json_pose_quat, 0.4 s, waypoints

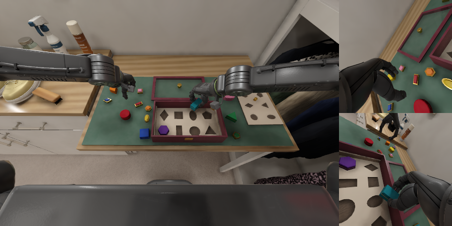R 446 -116 113, 0 -1 -100, 72 69 0, 21, tips 13 23 104, 20 57 105, 6 57 105, -8 35 47, -18 35 43. L 492 174 126, -2 14 -99, -97 23 5, 45, tips 13 -11 105, 20 -68 105, 6 -68 106, -8 -34 55, -18 -33 50. Base. Head 0 57. Camera 123 0 538, 54 0 -84, 0 -100 0
{"right": {"position": [0.446, -0.116, 0.113], "rotation": [0.002, 0.394, 0.919, -0.002], "gripper": 0.021, "thumb": [0.013, 0.023, 0.104], "index": [0.020, 0.057, 0.105], "middle": [0.006, 0.057, 0.105], "ring": [-0.008, 0.035, 0.047], "little": [-0.018, 0.035, 0.043]}, "left": {"position": [0.492, 0.174, 0.126], "rotation": [0.033, -0.616, 0.785, 0.060], "gripper": 0.045, "thumb": [0.013, -0.011, 0.105], "index": [0.020, -0.068, 0.105], "middle": [0.006, -0.068, 0.106], "ring": [-0.008, -0.034, 0.055], "little": [-0.018, -0.033, 0.050]}, "base": [0.000, 0.000, 0.000], "head": [-0.001, 1.000]}

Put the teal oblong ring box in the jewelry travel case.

{"right": {"position": [0.369, -0.052, 0.089], "rotation": [-0.004, 0.098, 0.995, 0.001], "gripper": 0.008, "thumb": [0.014, 0.034, 0.101], "index": [0.019, 0.051, 0.104], "middle": [0.005, 0.052, 0.103], "ring": [-0.009, 0.036, 0.047], "little": [-0.018, 0.034, 0.044]}, "left": {"position": [0.583, 0.280, 0.111], "rotation": [0.055, -0.567, 0.821, 0.042], "ring": [-0.008, -0.034, 0.056]}}
